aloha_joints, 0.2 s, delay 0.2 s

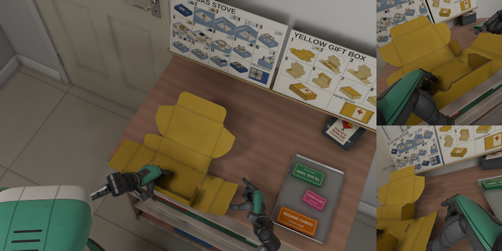R joints 8 30 15 90 86 -62 0, 523 -303 47, 13 83 -55, 99 -10 8, 71, tips 16 -12 123, 15 104 124, 6 44 74, -10 40 66, -22 39 60. L joints 15 13 -41 115 2 -66 45, 446 -49 6, 7 -35 -93, -98 13 -13, 66, tips 17 7 123, 15 -104 124, 6 -44 75, -10 -40 66, -22 -39 59. Torso joints 241. Base. Camera -6 -404 1437, 44 23 -87, 45 -89 -2
[0.269, 0.232, -0.715, 2.003, 0.038, -1.145, 0.779, 0.69, 0.017, 0.007, 0.123, 0.015, -0.104, 0.124, 0.006, -0.044, 0.075, -0.010, -0.040, 0.066, -0.022, -0.039, 0.059, 0.147, 0.518, 0.266, 1.574, 1.503, -1.074, -0.007, 0.74, 0.016, -0.012, 0.123, 0.015, 0.104, 0.124, 0.006, 0.044, 0.074, -0.010, 0.040, 0.066, -0.022, 0.039, 0.060, 0.241, 0.000, 0.000, 0.000]

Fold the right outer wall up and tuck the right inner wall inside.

[0.272, 0.230, -0.711, 1.980, 0.061, -1.156, 0.775, 0.53, 0.017, 0.007, 0.123, 0.014, -0.091, 0.127, 0.006, -0.043, 0.074, -0.010, -0.040, 0.065, -0.021, -0.038, 0.059, 0.452, 0.548, 0.095, 1.270, 1.507, -1.219, 0.173, 0.72, 0.017, -0.010, 0.124, 0.015, 0.106, 0.124, 0.006, 0.044, 0.074, -0.010, 0.040, 0.067, -0.021, 0.040, 0.060, 0.241, 0.000, 0.000, 0.000]
